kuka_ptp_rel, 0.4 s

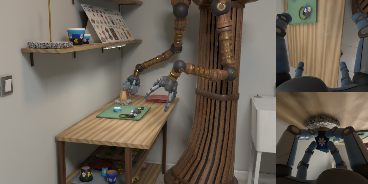R joints -55 -46 78 66 100 -64 -145, 326 -704 890, 58 37 -73, 5 87 48, 40, tips 0 -28 176, 26 0 176, 4 31 178, -31 -4 178. L joints -34 -15 37 117 46 -94 7, 475 145 1012, 14 -60 -79, -99 -5 -13, 195, tips 0 110 179, 110 0 179, 0 -110 179, -110 0 179. Torso joints 632. Base. Camera 1568 2061 1459, -43 -88 -18, -90 43 1

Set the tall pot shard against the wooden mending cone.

R: PTP_REL {A1 -3.09, A2 3.63, A3 2.56, A4 -6.23, A5 2.46, A6 0.19, A7 -4.93}
R: GRIP(25.2)
L: PTP_REL {A1 0.02, A2 -0.06, A3 -0.01, A4 0.04, A5 0.04, A6 0.03, A7 -0.01}
